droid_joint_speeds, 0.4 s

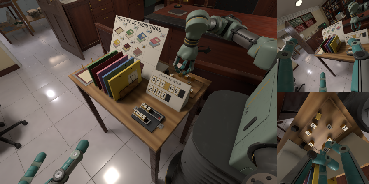R joints 83 50 -64 129 -135 135 110, 392 -221 952, 7 3 -100, -14 99 2, 24, tips 0 29 102, 14 7 148, -14 7 148. L joints 28 58 30 101 -89 99 -151, 434 389 1175, 54 -84 -7, -84 -54 -3, 142, tips 0 82 147, 71 -41 147, -71 -41 147. Torso joints 289. Camera 211 345 1411, 46 -51 -73, -80 -60 -8

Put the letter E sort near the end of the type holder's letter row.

[0.36, -0.50, 0.13, 0.28, -0.14, 0.06, 0.87, 0.94, 0.000, 0.000, 0.000, 0.000, 0.000, 0.000, 0.000, 0.000, 0.000, 0.00, 0.00, 0.00, 0.00, 0.00, 0.00, 0.00, 0.00, 0.000, 0.000, 0.000, 0.000, 0.000, 0.000, 0.000, 0.000, 0.000, 0.001]
